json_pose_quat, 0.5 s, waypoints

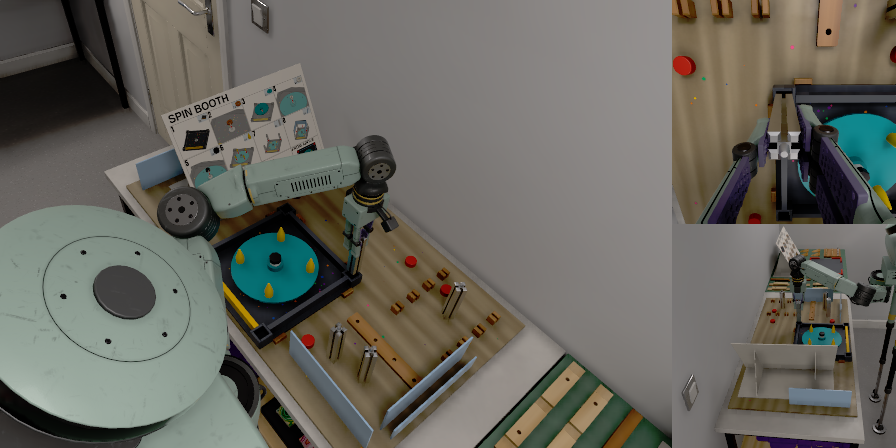R 675 163 159, 0 0 -100, -100 -1 0, 24. Base. Camera 108 -318 1023, 48 47 -74, 77 -63 9
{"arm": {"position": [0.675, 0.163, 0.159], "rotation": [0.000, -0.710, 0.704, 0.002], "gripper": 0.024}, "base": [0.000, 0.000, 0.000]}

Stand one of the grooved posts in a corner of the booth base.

{"arm": {"position": [0.674, 0.162, 0.143], "rotation": [0.000, -0.713, 0.701, 0.002], "gripper": 0.012}}
